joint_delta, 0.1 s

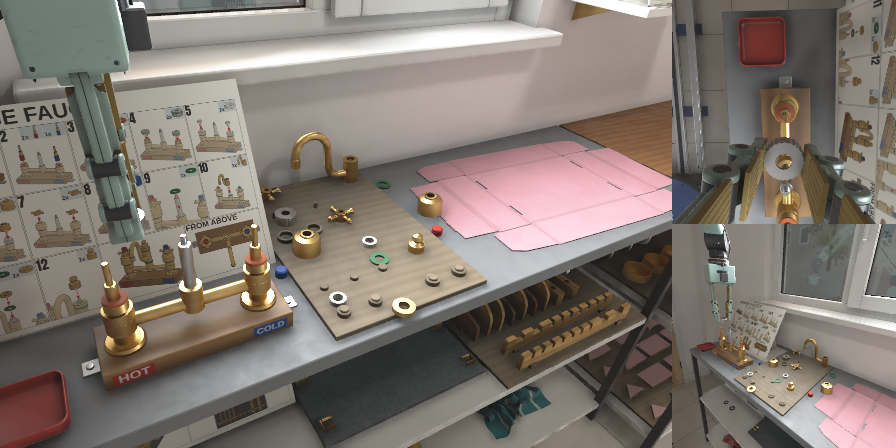R joints -45 47 94 -1 42 -35, 614 587 1001, -2 -3 -100, 99 -16 -1, 38. Torso joints 231. Camera 109 617 1303, 71 -42 -56, -48 -87 5

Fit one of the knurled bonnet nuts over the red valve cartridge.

R488511486502487498492
